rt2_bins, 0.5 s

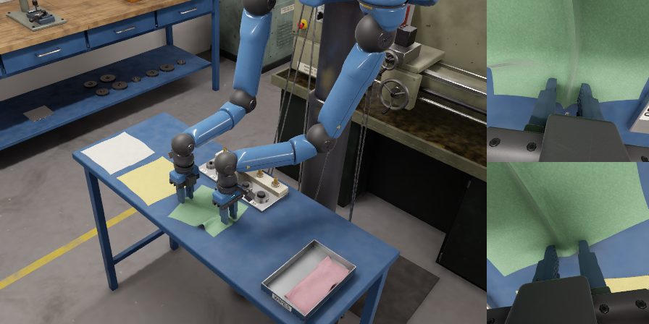R 504 -195 14, 1 0 -100, 100 -7 1, 28. L 478 -11 14, -2 5 -100, -100 7 2, 29. Base. Camera 1381 792 1141, -62 -51 -59, -65 76 3

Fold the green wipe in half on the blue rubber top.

0 128 128 128 128 128 128 179 120 132 128 130 129 128 178 128 128 128
